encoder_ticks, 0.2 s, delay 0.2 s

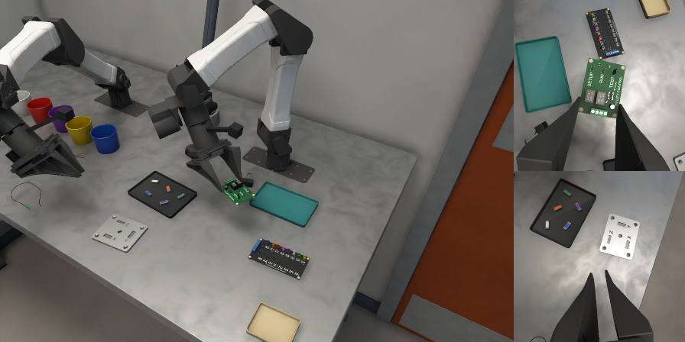R joints 22 47 48 80 58 79, 445 -2 976, -14 52 -84, 83 53 18, 16. L joints 35 -7 126 70 121 -76, 285 297 957, 18 51 -84, 92 -38 -4, 49. Camera 800 672 1549, -65 -38 -66, -52 86 1
2304,2585,2599,2956,2702,2942,16,2442,1969,3485,2850,3429,1188,49

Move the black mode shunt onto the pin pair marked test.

2304,2585,2599,2956,2702,2942,16,2299,1882,3587,2847,3426,1215,39
